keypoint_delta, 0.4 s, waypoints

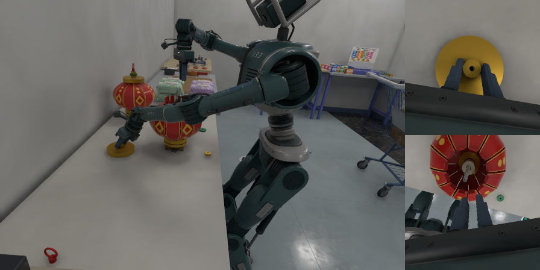R -73 217 1092, 0 100 0, -48 0 87, 14. L -338 522 986, -52 82 24, 42 0 91, 32. Base. Camera 1319, 3 41 91, 100 -8 0

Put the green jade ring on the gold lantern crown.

R501504504500499500502499501 L500494500493500485507500514 B500500500
